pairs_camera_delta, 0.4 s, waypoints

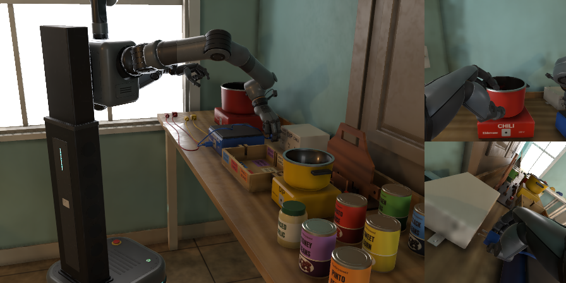R 249 -18 1746, 14 94 32, 30 26 -92, 19, tips 17 28 123, 25 63 124, 6 62 124, -14 43 56. L -45 -284 2004, 66 74 -15, -73 59 -35, 24, tips 16 -18 124, 26 -74 125, 6 -43 75, -13 -40 66. Base. Camera 574, 1 -95 -31

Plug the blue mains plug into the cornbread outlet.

R: position x=+1 y=+14 z=+5 rotation rx=+0.1 ry=+0.0 rz=-0.2 grip=-14 thumb thumb_x=+7 thumb_y=+47 thumb_z=-25 index index_x=-2 index_y=-26 index_z=-12 middle middle_x=+0 middle_y=-25 middle_z=-14 ring ring_x=+0 ring_y=-1 ring_z=+1 | L: position x=+0 y=+0 z=+0 grip=+1 thumb thumb_x=-1 thumb_y=+1 thumb_z=+0 index index_x=+0 index_y=+0 index_z=+0 middle middle_x=+0 middle_y=+0 middle_z=+0 ring ring_x=+0 ring_y=+0 ring_z=+0 | base forward=+0 left=+0 turn_left=+0.0
